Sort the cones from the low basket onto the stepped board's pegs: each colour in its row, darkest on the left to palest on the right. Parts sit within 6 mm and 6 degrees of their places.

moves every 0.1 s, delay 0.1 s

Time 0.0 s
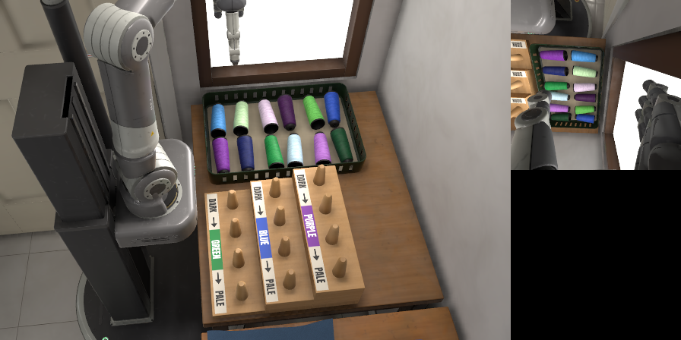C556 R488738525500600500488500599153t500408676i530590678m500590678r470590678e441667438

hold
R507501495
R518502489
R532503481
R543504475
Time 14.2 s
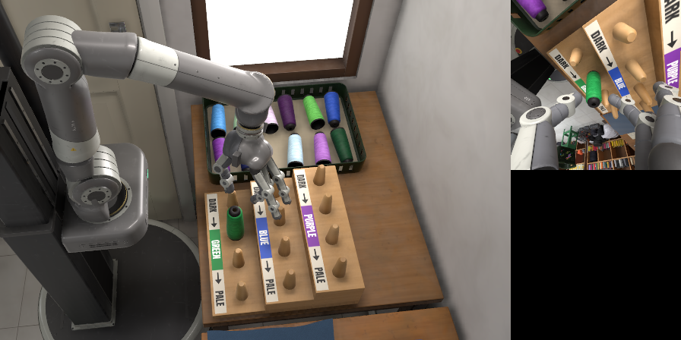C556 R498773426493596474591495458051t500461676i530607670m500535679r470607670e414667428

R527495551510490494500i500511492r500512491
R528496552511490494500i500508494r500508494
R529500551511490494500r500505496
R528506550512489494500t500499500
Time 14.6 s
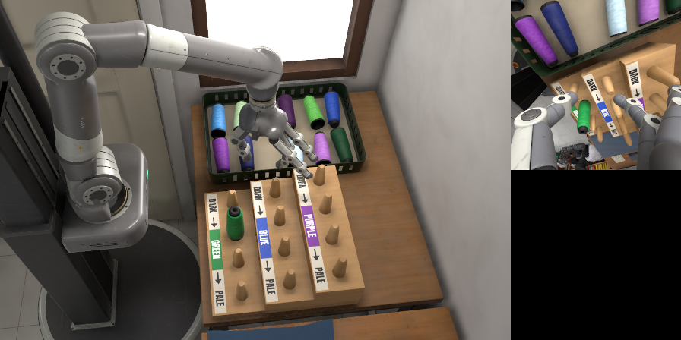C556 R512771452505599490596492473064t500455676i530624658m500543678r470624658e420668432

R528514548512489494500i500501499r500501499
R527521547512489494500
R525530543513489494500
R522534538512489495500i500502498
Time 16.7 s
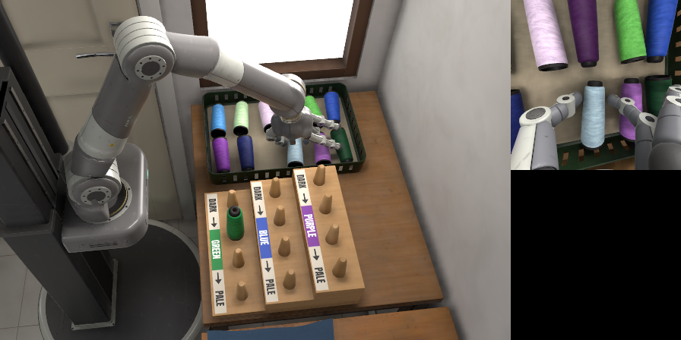C556 R534806488515596525599485498044t500464676i530621660m500531678r470621661e451679442

Ri500504496m500502500r500504496
R500500500r500501499
Ri500503497
Rt500504500m500495500
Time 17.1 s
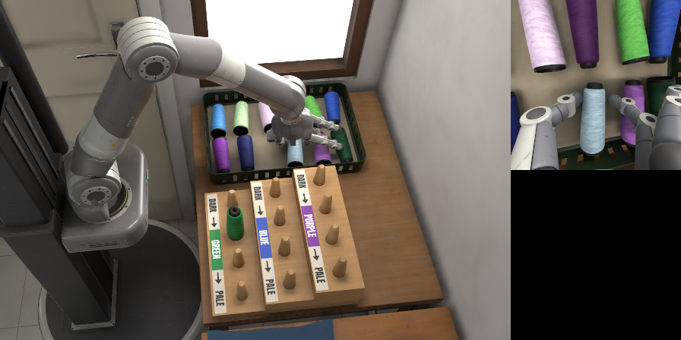C556 R534807488515596525599485498046t500464676i530622660m500533678r470625657e452679443

Rt500505500
Rt500505500m500495500
Rt500505500m500495500
Rt500505500m500495500
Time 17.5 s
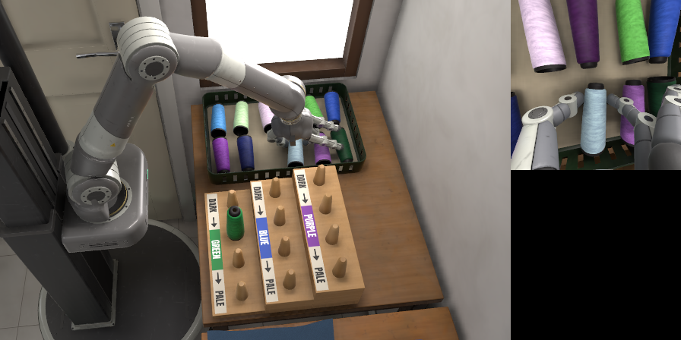C556 R534807488515596525599485498038t500468676i530621661m500529678r470625657e452679443

Rt500502499m500497499r500499501
Rt500504498i500502499m500492497r500496504
Rt500507498i500497502m500488496r500493506
Ri500493505r500493506
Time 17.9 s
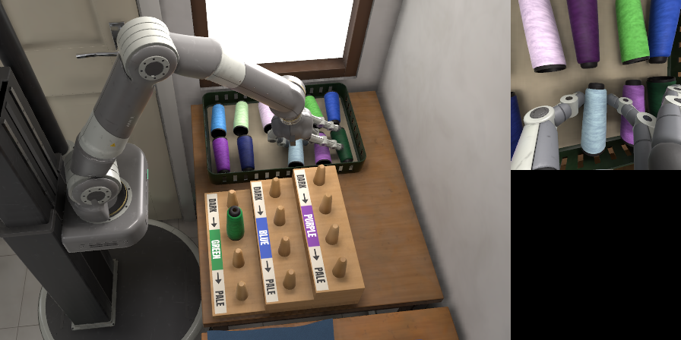C556 R534807488515595525599485498036t500469676i530621660m500528678r470623659e452679443

Rt500508498i500492506m500489497r500492506
Ri500492506r500492506
Ri500492505r500492506
Ri500492505r500492505
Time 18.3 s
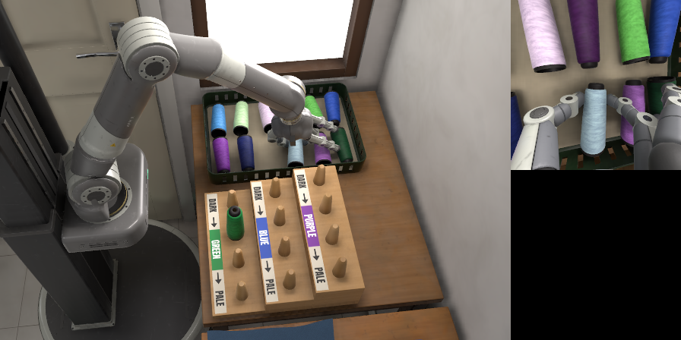C556 R534807488515595525599485498035t500469676i530612667m500527678r470614666e452679443

R500497500t500507498i500492505m500490497r500492505
R498486499496501500500t500505498i500492505m500492498r500493504
R495471498492501500500t500504499i500492504m500494499r500494503
R492455498487502501500i500497501m500495499r500496502
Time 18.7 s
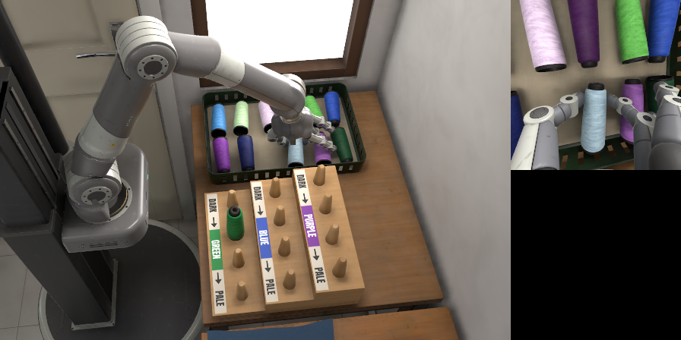C556 R533803488515596522599485498035t500469676i530603673m500527678r470605672e447677444

R492445493484503503500t500503499i500502499m500496499r500499500
R493441486484504504500i500506497r500503498
R495443478486505504500i500507496m500496499r500506497
R497447469489506504500i500507496m500497499r500507496
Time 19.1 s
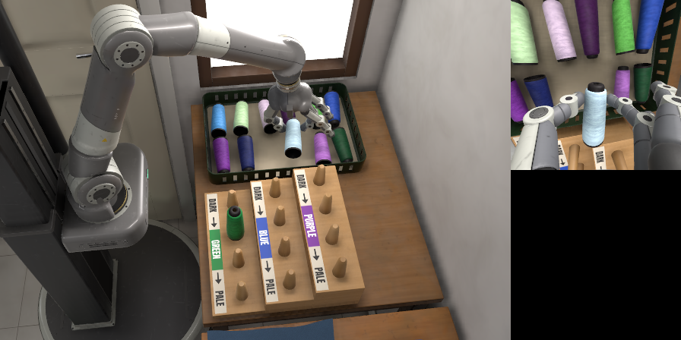C556 R530782484513599503599487497036t500469676i530603672m500528678r470603672e439674445

R499451462492508504500i500506496r500506496
R500456455494509503500t500502500i500505497r500505497
R500461451495509503500i500504497r500504497
R501468446495509504500i500503498r500503498
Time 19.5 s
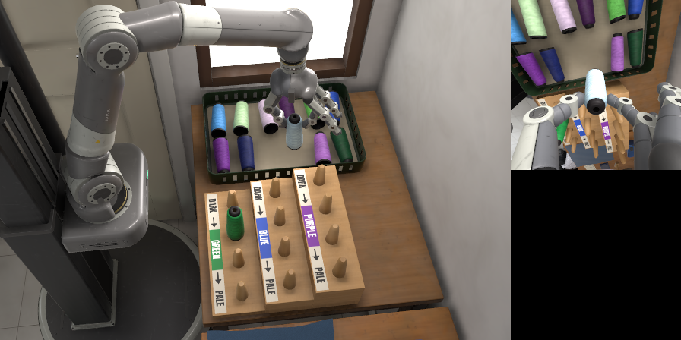C556 R529759465507599489598491485036t500469676i530610668m500528678r470611667e432671440

R501476443495509504500i500503498
R501486440495509503500r500502499
R500492438495509503500
R501497437495509504500r500501499
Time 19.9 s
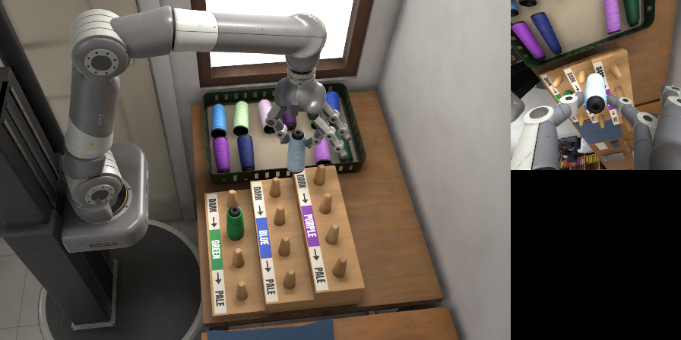C556 R529750439501598482596494472036t500469676i530614666m500528678r470614666e432670435

R501500437495509504500i500501499
R500503438496508503500
R500504438496508503500
R501506438496508504500
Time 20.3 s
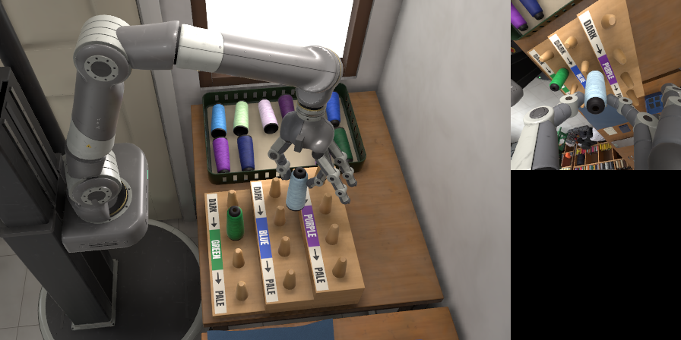C556 R529750414494597477592497462036t500469676i530614665m500528678r470614665e435671433

R502508441496508504500e521507497
R501508450497507503500e519507498
R500507462497505502500
R500504476498503501500
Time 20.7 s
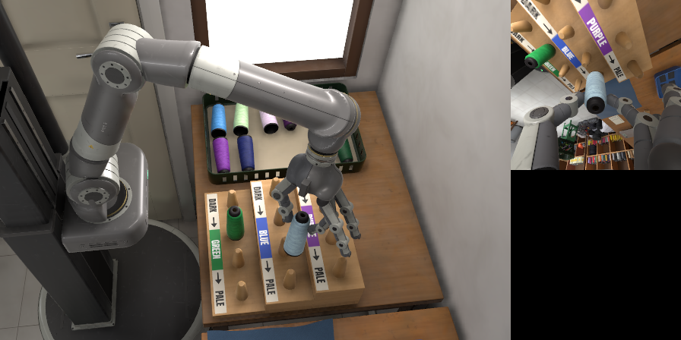C556 R529753387484595474586500450036t500469676i530615665m500528678r470614665e446675431

R500502487
R500501495499501500500
R500500499
hold
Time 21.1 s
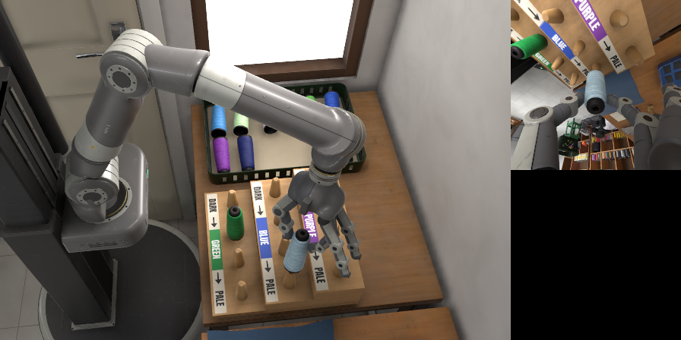C556 R529755381483595473585500448036t500469676i530615665m500528678r470614665e448676430

hold
R495501492504499495500t500504499i500498501m500494499r500499501
R490504484509499492500t500505499i500495504r500495503
R489508484509500493500i500493505r500493505
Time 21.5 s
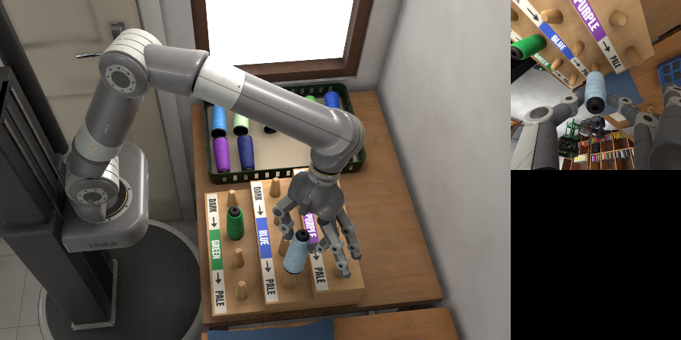C556 R528755379487596476586499448036t500469676i530614665m500528678r470614665e443674427

R495516491507500495500i500493504m500494499r500492505
R497524496506500496500i500494503m500493498r500494504
R496529495506500496500i500495503r500495503
R498529496
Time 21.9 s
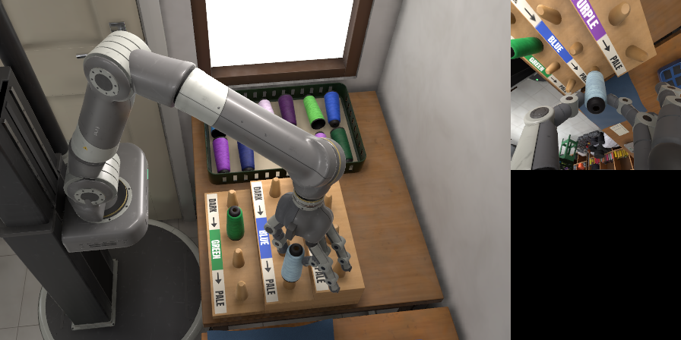C556 R525762376494599486586498448035t500470676i530606670m500528678r470606670e442673425

R500525499
R500519500
R499513500
R500507500
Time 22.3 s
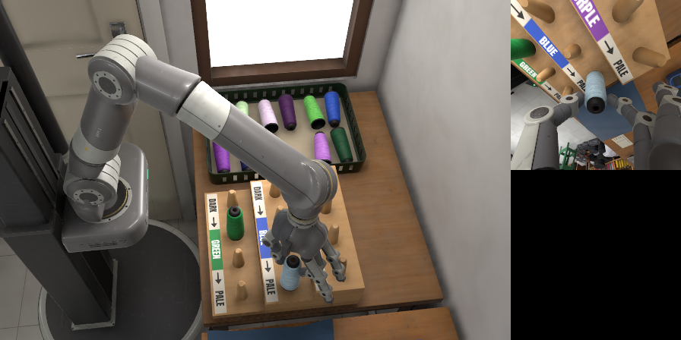C556 R525773375496599489585498448035t500469676i530604672m500527678r470604672e444674424

hold
hold
R500500500t500503499i500499500m500495499
R500497500t500501500i500499500m500498500
R500486500t500499500i500501500m500501500
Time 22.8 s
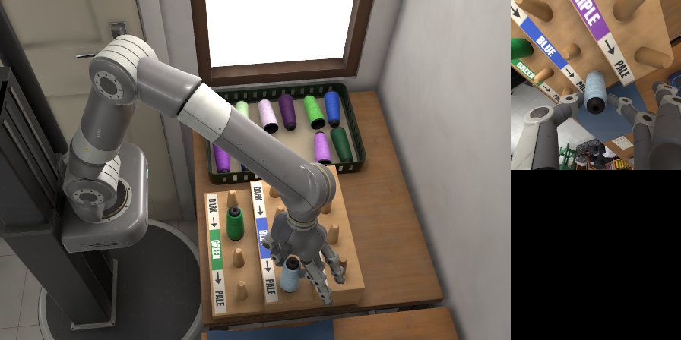C556 R525775375496599489585498448035t500469676i530603672m500527678r470604672e444674424

R499474502t500498500i500501500m500502500
R496467514501497500500t500496500m500503500
R493469528501493501500t500495500m500504500
R489480543500491502500t500488500i500510494m500512500r500510494
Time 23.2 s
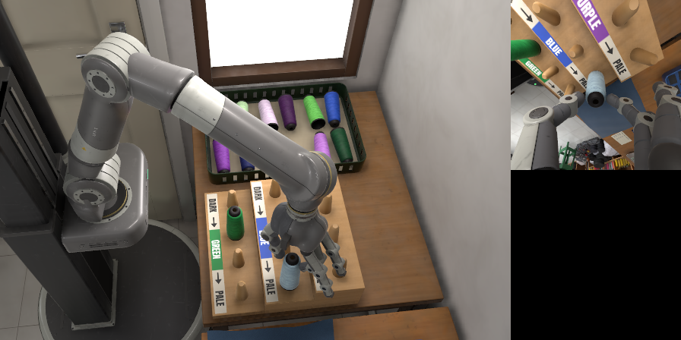C556 R524763379497599490587498451040t500467676i530604672m500530678r470604672e437671425

R486492554500490502500t500488500i500515490m500513500r500515490
R485498558501490502500i500514490r500516489
R485500558501490502500i500510492r500512491
R485500559501490502500i500508493r500508494
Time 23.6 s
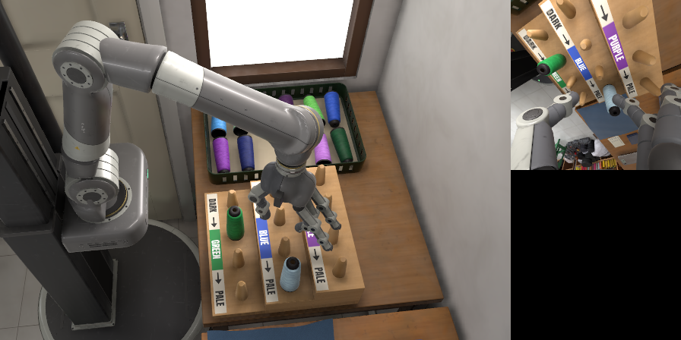C556 R518760403496599490594500465063t500456676i530617663m500542678r470618663e425668428

R485500559501491502500
R485504558501491502500r500502498
R485508557501490502500i500502498
R486514555501490502500
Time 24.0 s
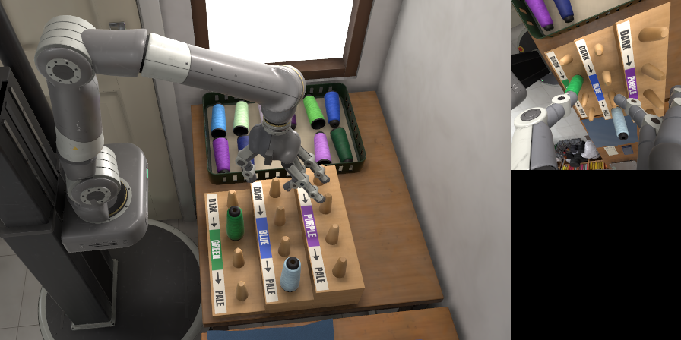C556 R511761429496599489598502479066t500455676i530624658m500543678r470622659e419667429

R487522553501490502500r500503497
R488531550501489502500
R488536546501489502500
R489540542501491502500r500504496
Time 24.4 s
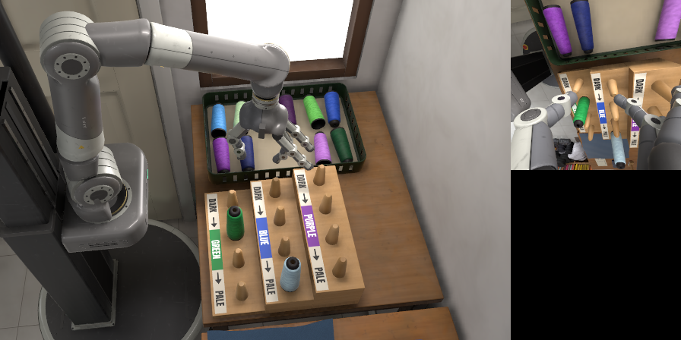C556 R505772452494599488600505496066t500454676i530624657m500543678r470622660e422668434

R491541538501491501500
R492535531501492501500
R493527524501494501500
R497517515501497500500
